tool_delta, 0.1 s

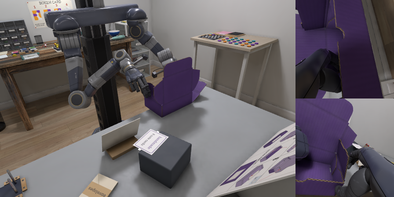R -27 407 748, 36 85 -38, 21 -47 -86, 49, tips 14 14 124, 21 79 125, 6 79 125, -10 40 64, -22 40 58. L 144 453 773, 60 75 -28, 39 4 92, 0, tips 17 -43 122, 23 -56 123, 9 -54 124, -10 -43 56, -22 -42 51. Base. Camera 473, -2 50 87, 100 5 0

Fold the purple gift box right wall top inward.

R506505503496501496505t501495500i502501500m500500501r500500502l500500501 L510501510498502501500t502475487i499510496m497513493r500500500l501501500 B500500500
